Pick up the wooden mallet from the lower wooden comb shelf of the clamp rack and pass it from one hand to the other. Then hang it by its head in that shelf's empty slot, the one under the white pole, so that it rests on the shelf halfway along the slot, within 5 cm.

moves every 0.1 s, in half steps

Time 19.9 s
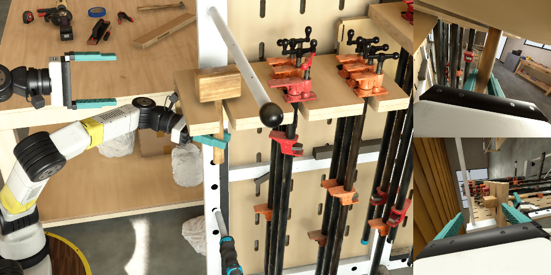C536 R442662542596513526491598484105e333699462 L511729567592514464463500407028e389710528

L497512505
hold
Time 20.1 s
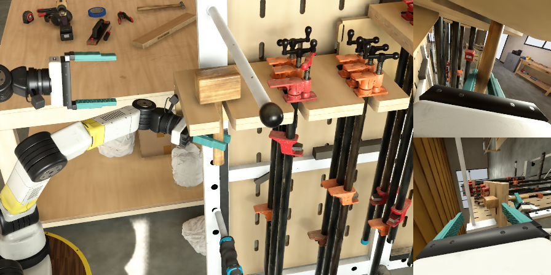C536 R442662542596513526491598484105e333699462 L511731568592514464463500407028e390710528

hold
L496496502
hold
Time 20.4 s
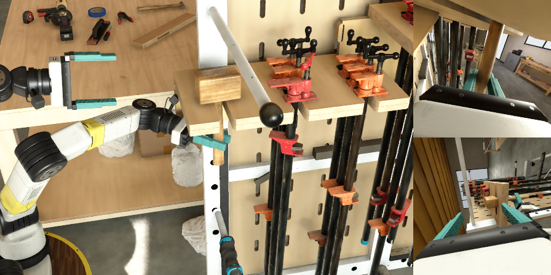C536 R442662542596513526491598484105e333699462 L511731568592515464463500407028e390710528

L497500500
L497502500500500500540
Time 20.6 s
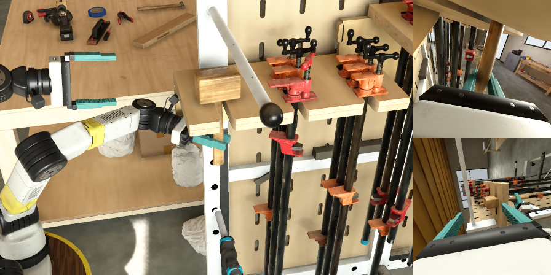C536 R442662542596513526491598484105e334699462 L511731568592514464463500407028e390710528

L497502500500500500540
L497502500500500500540
L497502500500500500540
